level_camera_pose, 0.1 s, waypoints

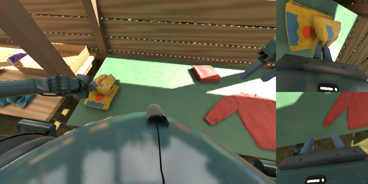R 419 235 236, 1 100 1, 99 0 -15, 60. L -256 424 338, 12 81 58, 17 -59 79, 7. Base. Head 9 54. Camera 569, 0 81 58, 100 0 0
R605559309501600501599500485060 L436606335512581558517441579007 B500500500 E500500

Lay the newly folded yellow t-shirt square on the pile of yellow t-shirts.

R605559309500600501599500484060 L436607334512581558517441579008 E500499
